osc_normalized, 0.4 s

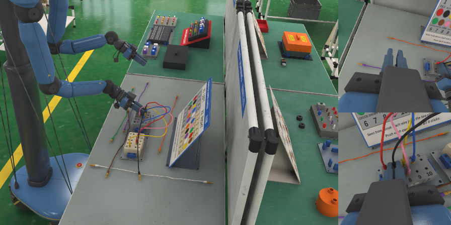R 522 -18 70, 87 -16 -46, -18 -98 0, 9. L 479 248 219, 82 0 -58, 0 -100 0, 12. Base. Camera 776 -1647 1189, -6 83 -56, 99 11 6

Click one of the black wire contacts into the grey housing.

[0.001, 0.002, -0.005, -0.001, -0.007, -0.003, 0.99, 0.000, 0.000, 0.000, 0.000, 0.000, 0.000, 0.74, 0.000, 0.000, 0.000]
